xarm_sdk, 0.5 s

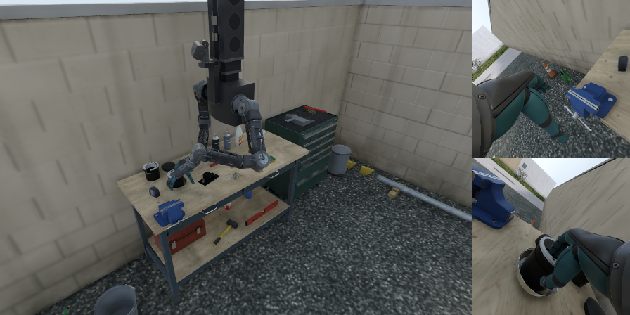R 354 -98 1005, 32 -11 -94, 93 -15 34, 56, tips 15 11 124, 21 82 125, 4 83 125, -12 83 122. L 538 264 1213, 0 -1 -100, -93 37 -1, 96, tips 15 12 123, 21 -106 124, 4 -106 125, -13 -107 122. Base. Camera 1060 1344 2096, -55 -65 -52, -76 65 0
right.set_servo_cartesian([353.8, -98.5, 1004.9, 160.2, 3.0, 79.7])
right.set_gripper_position(497)
right.move_thumb(14.8, 11.3, 124.4)
right.move_index(21.1, 82.4, 125.3)
right.move_middle(3.8, 82.5, 125.4)
right.move_ring(-12.1, 83.4, 121.8)
left.set_servo_cartesian([538.2, 264.3, 1212.8, -179.7, -0.4, -111.9])
left.set_gripper_position(850)
left.move_thumb(15.1, 12.0, 123.1)
left.move_index(21.1, -105.7, 124.2)
left.move_middle(4.0, -106.2, 125.3)
left.move_ring(-12.5, -106.9, 121.5)
base.move(0.0, 0.0, 0.0)

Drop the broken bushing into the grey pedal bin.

right.set_servo_cartesian([379.0, -147.0, 1066.6, 160.5, 2.3, 69.9])
right.set_gripper_position(567)
right.move_thumb(14.8, 7.1, 124.4)
right.move_index(21.1, 85.5, 125.2)
right.move_middle(3.8, 85.7, 125.3)
right.move_ring(-12.1, 86.1, 121.7)
left.set_servo_cartesian([538.2, 264.2, 1212.9, -179.7, -0.4, -111.9])
base.move(-0.1, 0.0, 0.0)
